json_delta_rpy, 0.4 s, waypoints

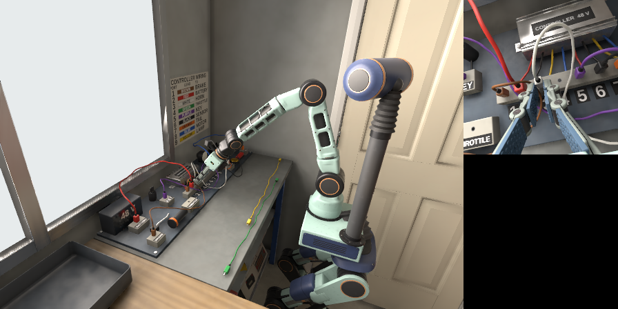R 592 76 72, 59 2 -80, 0 -100 -2, 12. Base. Camera 47 1017 678, 35 -85 -40, -92 -39 3

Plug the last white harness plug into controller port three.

{"arm": {"position": {"x": 0.2, "y": 0.3, "z": -14.6}, "rotation": {"roll": -0.1, "pitch": 0.9, "yaw": 0.0}, "grip": 0.00}, "base": {"forward": 0.2, "left": 0.0, "turn_left": 0.0}}
